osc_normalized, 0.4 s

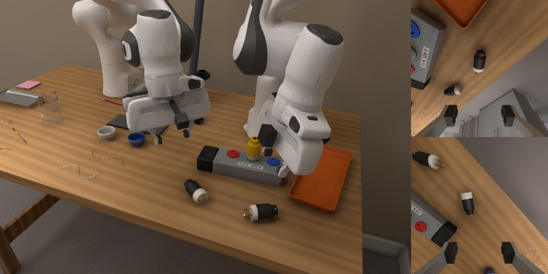R 471 256 183, 10 17 -98, 82 -57 -1, 60. L 430 504 179, 14 -16 -98, 70 72 -2, 60. Camera 985 660 596, -72 -44 -54, -52 86 0

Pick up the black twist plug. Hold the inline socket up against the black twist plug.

[-0.094, 0.218, -0.422, 0.030, -0.043, 0.215, -0.50, -0.006, -0.011, -0.400, -0.022, -0.050, -0.175, -0.50]
